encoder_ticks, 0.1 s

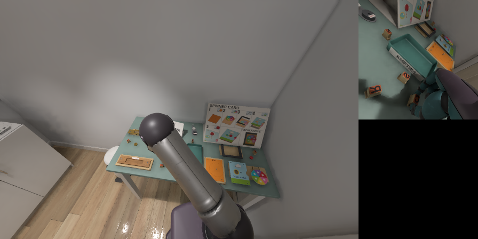R joints -45 55 -11 97 -23 55 146, 436 158 26, 0 0 -100, -2 -100 0, 6, tips 15 32 124, 16 62 125, 6 44 71, -10 40 63, -21 40 57. Torso joints 720. Base. Head -2 44. Camera 24 152 809, 72 -3 -70, -4 -100 0
1532,2670,1920,3153,1781,2677,3712,6,15,32,124,16,62,125,6,44,71,-10,40,63,-21,40,57,720,0,0,2048,2023,2550

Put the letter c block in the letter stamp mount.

1531,2638,1919,3162,1781,2698,3701,0,16,43,121,17,52,122,6,44,69,-10,40,61,-20,40,55,720,0,0,2048,2023,2550
